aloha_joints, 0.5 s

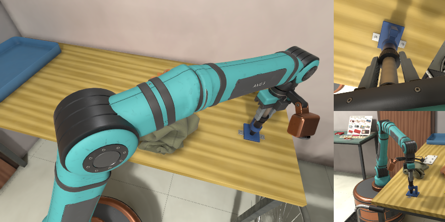R joints 56 21 78 0 81 104, 509 -674 129, 0 0 -100, 33 -94 0, 37. Base. Camera 39 -353 653, 66 6 -75, 10 -100 1
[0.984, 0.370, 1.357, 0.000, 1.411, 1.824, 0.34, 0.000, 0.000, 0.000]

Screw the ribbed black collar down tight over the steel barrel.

[0.984, 0.369, 1.358, 0.003, 1.409, 2.371, 0.28, 0.000, 0.000, 0.000]
